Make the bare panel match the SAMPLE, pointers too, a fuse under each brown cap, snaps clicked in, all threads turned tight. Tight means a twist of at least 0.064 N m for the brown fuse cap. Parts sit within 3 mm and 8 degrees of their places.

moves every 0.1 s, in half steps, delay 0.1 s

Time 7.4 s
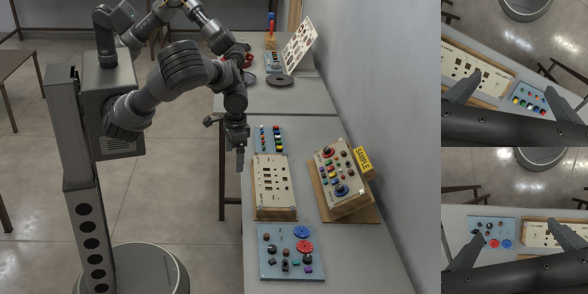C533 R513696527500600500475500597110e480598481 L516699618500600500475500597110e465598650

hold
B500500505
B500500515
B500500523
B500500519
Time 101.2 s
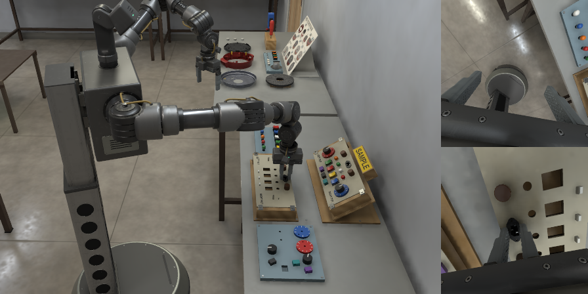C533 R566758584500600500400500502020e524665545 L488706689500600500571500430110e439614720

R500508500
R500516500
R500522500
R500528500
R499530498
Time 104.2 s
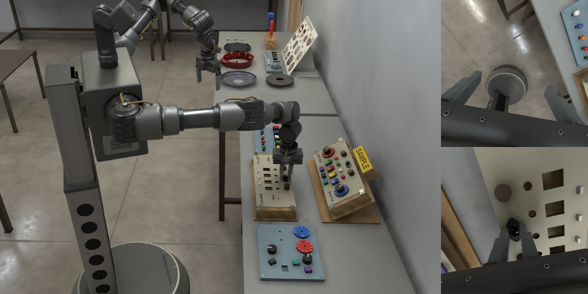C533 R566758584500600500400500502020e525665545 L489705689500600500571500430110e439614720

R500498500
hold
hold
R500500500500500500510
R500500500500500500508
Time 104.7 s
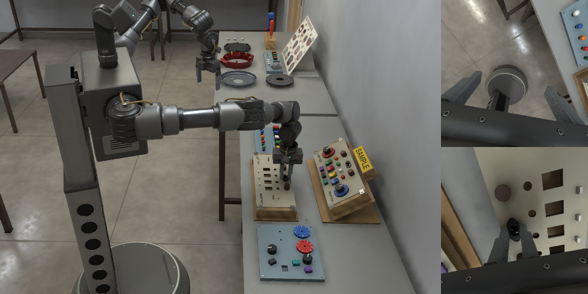C533 R566757584500600500400500502020e524664545 L489705689500600500571500430110e439614720

hold
hold
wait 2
R499498498
R499496498
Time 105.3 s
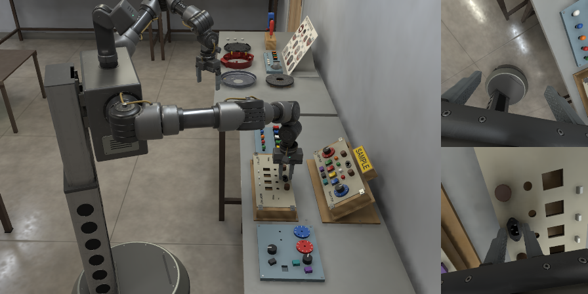C533 R566758584500600500400500502028e524664545 L488705689500600500571500430110e439614720

R499492498
R500486500
R500486500
hold
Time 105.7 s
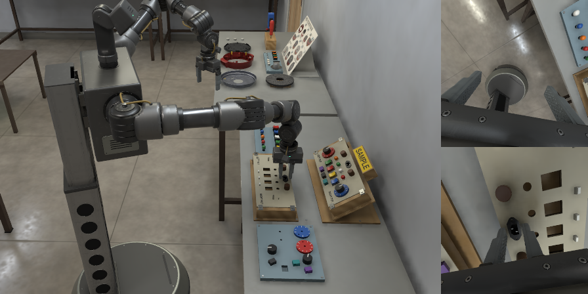C533 R566756584500600500400500502028e525663545 L489705689500600500571500430110e439614720

hold
R500500500500500500472
hold
hold
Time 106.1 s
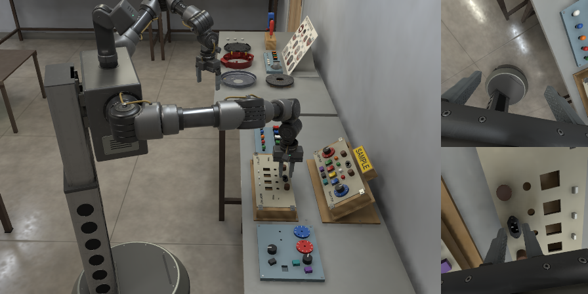C533 R566755584500600500400500502021e525663545 L489705689500600500571500430110e439614720

hold
hold
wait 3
R500506500
R500512500
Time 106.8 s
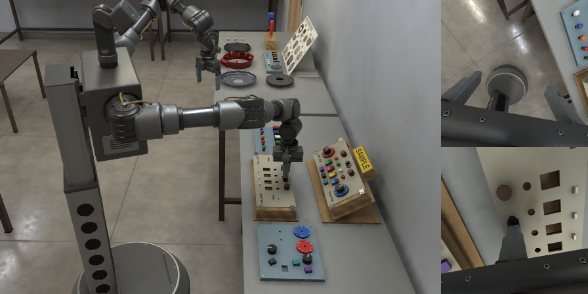C533 R566755584500600500400500502000e525663545 L489705689500600500571500430110e439614720

R500520500
R500522500
R499522498
R499530498
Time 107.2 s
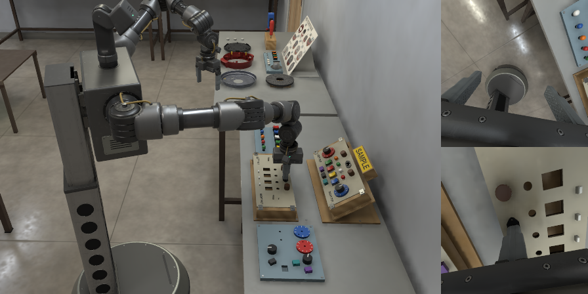C533 R566757584500600500400500502000e524664545 L488705689500600500571500430110e439614720

R499536498
R499540498
R499542498
R499538498
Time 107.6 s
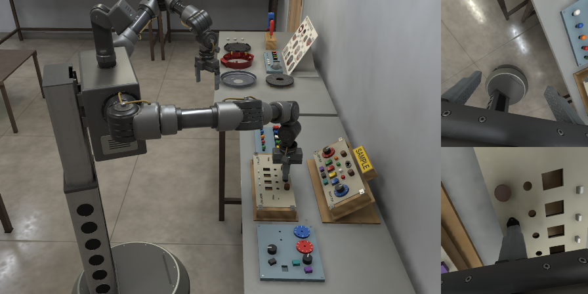C533 R566757584501600500400501503000e524665546 L487705689501600500571500430110e439614720

R499528498
R499516498
R499504498
R499490498
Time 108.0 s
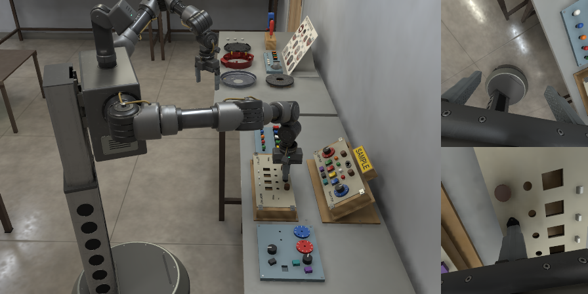C533 R566757584501600500400501503000e524665545 L488705689500600500571500430110e439614720

R499480498
R500474500
R498482501
R498492501
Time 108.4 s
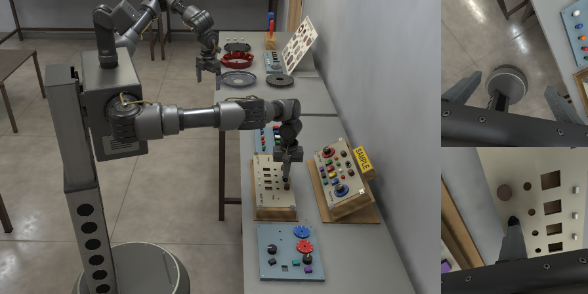C533 R566755584500600500400500502000e525663544 L489705689500600500571500430110e439614720

hold
hold
hold
R500500500500500500513
